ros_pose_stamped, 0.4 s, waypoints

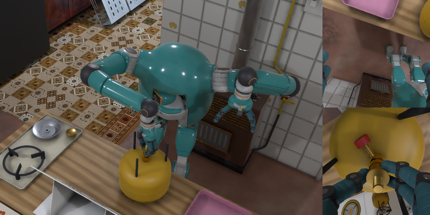R 486 -13 245, 1 0 -100, 63 78 0, 14, tips 0 -16 144, 12 15 146, -12 16 146. L 394 318 418, 0 0 -100, 0 -100 0, 126, tips 0 75 145, 12 -74 147, -12 -74 147. Base. Camera 1617 259 1524, -73 -15 -66, -25 96 7
right_pose: {position: {x: 0.4860, y: -0.0134, z: 0.2448}, orientation: {x: 0.332, y: 0.943, z: 0.001, w: 0.004}}
right_gripper: {position: 0.0142}
right_thumb: {thumb_x: 0.0000, thumb_y: -0.0161, thumb_z: 0.1445}
right_index: {index_x: 0.0115, index_y: 0.0148, index_z: 0.1458}
right_middle: {middle_x: -0.0115, middle_y: 0.0155, middle_z: 0.1461}
left_pose: {position: {x: 0.3939, y: 0.3185, z: 0.4177}, orientation: {x: 1.000, y: 0.000, z: 0.002, w: 0.000}}
left_gripper: {position: 0.1261}
left_thumb: {thumb_x: 0.0000, thumb_y: 0.0751, thumb_z: 0.1454}
left_index: {index_x: 0.0115, index_y: -0.0741, index_z: 0.1465}
left_middle: {middle_x: -0.0115, middle_y: -0.0741, middle_z: 0.1465}
base: {forward: 0.0000, left: 0.0000, turn_left: 0.000}

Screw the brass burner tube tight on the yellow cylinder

right_pose: {position: {x: 0.4872, y: -0.0112, z: 0.2456}, orientation: {x: 0.715, y: 0.699, z: 0.005, w: 0.001}}
right_gripper: {position: 0.0004}
right_thumb: {thumb_x: 0.0000, thumb_y: 0.0069, thumb_z: 0.1326}
right_index: {index_x: 0.0115, index_y: -0.0036, index_z: 0.1379}
right_middle: {middle_x: -0.0115, middle_y: -0.0039, middle_z: 0.1382}
left_pose: {position: {x: 0.3944, y: 0.3186, z: 0.4172}, orientation: {x: 1.000, y: 0.000, z: 0.002, w: 0.000}}
